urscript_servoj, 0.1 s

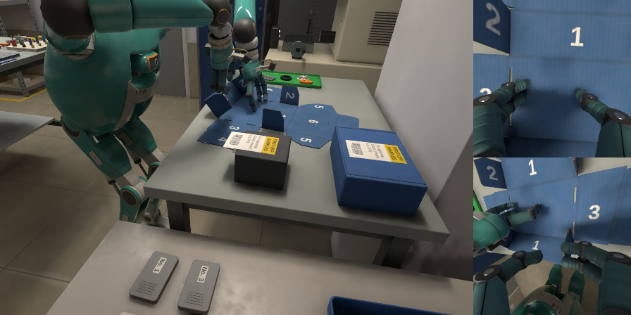R joints 124 72 -85 101 -56 68 -38, 506 -98 964, -4 44 -89, -1 -90 -44, 24, tips 0 -22 130, 12 20 131, -12 20 131. L joints 134 44 -105 93 -84 66 -14, 567 36 870, 25 3 -97, -1 -100 -3, 74, tips 0 45 145, 12 -45 146, -12 -48 145. Torso joints 380. Base. Camera 822 -882 1246, -28 79 -54, 93 35 3
servoj([2.1629, 1.2518, -1.4790, 1.7637, -0.9782, 1.1893, -0.6603]) # right
rq_move(205) # right
set_thumb([0.000, -0.022, 0.130]) # right
set_index([0.012, 0.020, 0.131]) # right
set_middle([-0.012, 0.020, 0.131]) # right
servoj([2.3413, 0.7602, -1.8272, 1.6277, -1.4701, 1.1467, -0.2502]) # left
rq_move(105) # left
set_thumb([0.000, 0.045, 0.145]) # left
set_index([0.012, -0.045, 0.146]) # left
set_middle([-0.012, -0.048, 0.145]) # left
set_torso([0.380])
set_base([0.000, 0.000, 0.0000])

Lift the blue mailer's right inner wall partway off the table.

servoj([2.1712, 1.2456, -1.4880, 1.6805, -1.0524, 1.3815, -0.9164]) # right
rq_move(206) # right
set_middle([-0.012, 0.019, 0.131]) # right
servoj([2.3237, 0.7431, -1.8426, 1.6178, -1.4799, 1.1417, -0.2451]) # left
set_thumb([0.000, 0.046, 0.146]) # left
set_index([0.012, -0.046, 0.146]) # left
set_middle([-0.012, -0.045, 0.147]) # left
